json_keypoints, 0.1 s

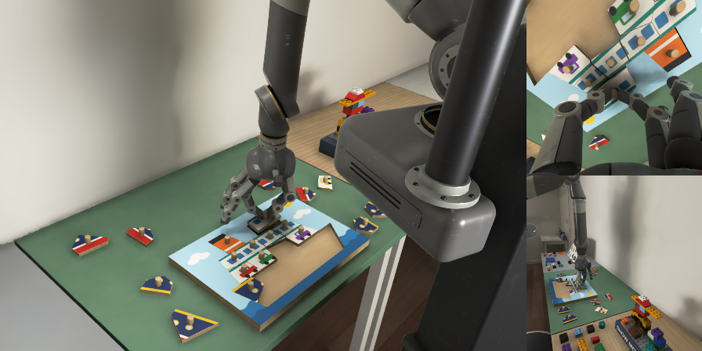R 447 104 63, 0 0 -100, 35 94 0, 7, tips 0 -16 175, 30 96 176, 0 14 178, -30 94 176. Base. Camera -436 630 782, 74 -43 -52, -45 -89 9
{"arm": {"points": [447.1, 103.8, 182.9, 442.2, 91.5, 62.9, 451.7, 116.7, 62.9], "thumb": [0.0, -15.8, 175.4], "index": [30.3, 96.1, 175.6], "middle": [0.0, 14.4, 177.6], "ring": [-30.3, 94.2, 176.5]}, "base": [0.0, 0.0, 0.000]}

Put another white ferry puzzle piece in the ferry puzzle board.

{"arm": {"points": [447.2, 103.7, 180.8, 443.4, 94.8, 60.8, 450.5, 113.5, 60.8], "thumb": [0.0, -7.0, 172.3], "index": [30.3, 95.5, 175.9], "middle": [0.0, 0.4, 171.6], "ring": [-30.3, 94.4, 176.4]}, "base": [-0.1, 0.0, 0.000]}
